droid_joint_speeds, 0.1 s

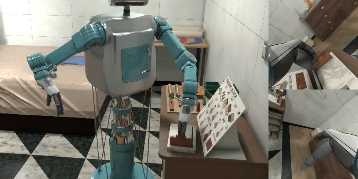R joints -46 31 74 124 79 -81 -23, 189 -541 239, -1 1 -100, 100 -1 -1, 96, tips 15 -12 123, 21 106 124, 4 106 125. L joints 60 0 -72 53 58 -47 -6, 541 -72 92, -2 0 -100, -59 81 1, 13, tips 15 -31 124, 21 -59 125, 6 -59 125. Torso joints 398. Base. Camera 1348 -1089 832, -70 61 -38, 66 75 1

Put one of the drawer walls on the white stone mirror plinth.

[0.00, 0.01, -0.01, -0.01, 0.00, 0.00, 0.00, 0.00, 0.000, 0.000, 0.000, 0.000, 0.000, 0.000, 0.000, 0.000, 0.000, 0.06, 0.18, 0.03, 0.43, -0.12, -0.22, 0.30, 0.64, 0.000, 0.016, -0.003, 0.000, -0.017, -0.003, -0.004, -0.024, -0.003, 0.000, 0.000, 0.000, 0.00]
